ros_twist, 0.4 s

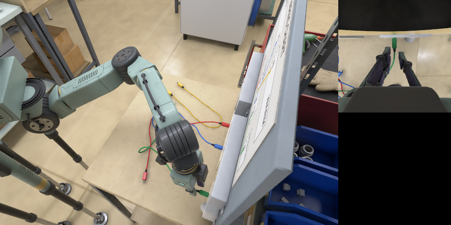R 662 -377 95, 16 -13 -98, -63 -77 0, 20. Base. Camera 569 -545 716, 12 58 -81, 96 -26 -4

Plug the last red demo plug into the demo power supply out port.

twist: {linear: {x: -0.148, y: 0.129, z: -0.022}, angular: {x: -0.04, y: -0.02, z: -1.41}}
gripper: {position: 0.020}
cmd_vel: {linear: {x: 0.000, y: 0.000}, angular: {z: 0.000}}
